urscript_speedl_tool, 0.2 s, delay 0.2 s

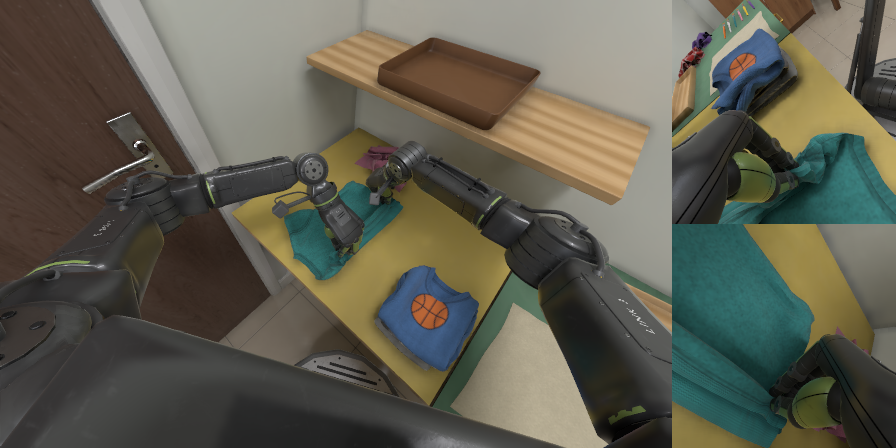R 145 575 486, 37 93 3, -66 24 71, 0, tips 14 40 125, 21 50 126, 4 48 126, -12 47 122, -28 49 109. L 12 559 308, 1 100 -1, -73 1 69, 0, tips 15 -39 126, 22 -52 126, 4 -52 126, -12 -47 122, -28 -49 109. Base. Head 14 55. Camera 602, 0 82 57, 100 0 0

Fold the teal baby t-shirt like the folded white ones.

speedl(in_tool([0.000, 0.000, 0.000, 0.00, 0.00, 0.00]), a=5) # right
rq_move(255) # right
set_thumb([0.000, 0.000, 0.000]) # right
set_index([0.000, 0.000, 0.000]) # right
set_middle([0.000, 0.000, 0.000]) # right
set_ring([0.000, 0.000, 0.000]) # right
set_little([0.000, 0.000, 0.000]) # right
speedl(in_tool([0.001, 0.002, 0.000, 0.00, 0.00, 0.00]), a=5) # left
rq_move(255) # left
set_thumb([0.000, 0.000, 0.000]) # left
set_index([0.000, 0.000, 0.000]) # left
set_middle([0.000, 0.000, 0.000]) # left
set_ring([0.000, 0.000, 0.000]) # left
set_little([0.000, 0.000, 0.000]) # left
set_base([0.000, 0.000, 0.00])
set_head([0.00, 0.00])
